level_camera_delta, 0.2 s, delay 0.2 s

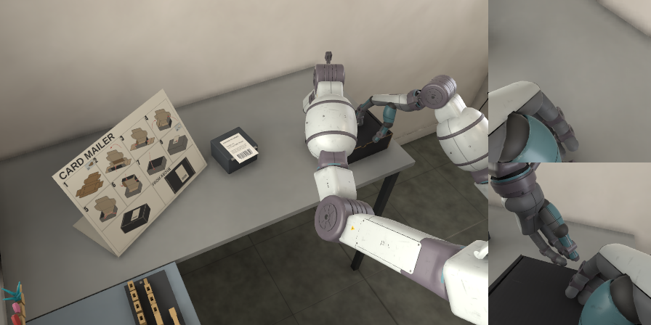R 411 979 1017, -38 90 -23, -48 2 88, 70, tips 21 14 153, 30 102 155, 6 105 155. L 300 992 1124, 63 71 31, 77 -63 -13, 13, tips 21 -41 153, 30 -75 154, 6 -75 154. Base. Camera 1081, 0 75 66, 100 0 0

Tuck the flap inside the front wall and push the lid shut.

R501491504498493502491t500505500i500495500m499493500 L438456457513519549518t500509500i500491500m500491500 B500500500
